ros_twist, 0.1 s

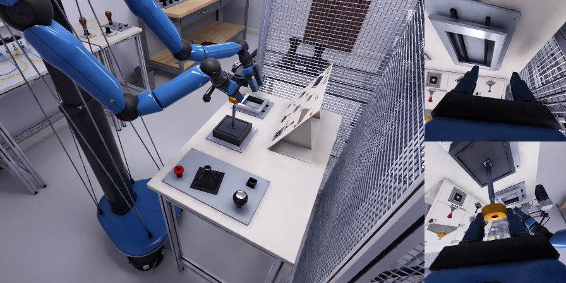R 529 184 210, 33 55 -77, -86 52 0, 49. L 589 509 83, 50 -13 -86, 25 97 -1, 70. Base. Camera 686 -707 786, -20 70 -68, 96 28 0

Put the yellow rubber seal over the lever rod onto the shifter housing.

right_twist: {linear: {x: 0.002, y: -0.003, z: -0.072}, angular: {x: 0.00, y: 0.00, z: 0.00}}
right_gripper: {position: 0.040}
left_twist: {linear: {x: 0.000, y: 0.000, z: 0.000}, angular: {x: 0.00, y: 0.00, z: 0.00}}
left_gripper: {position: 0.070}
cmd_vel: {linear: {x: 0.000, y: 0.000}, angular: {z: 0.00}}
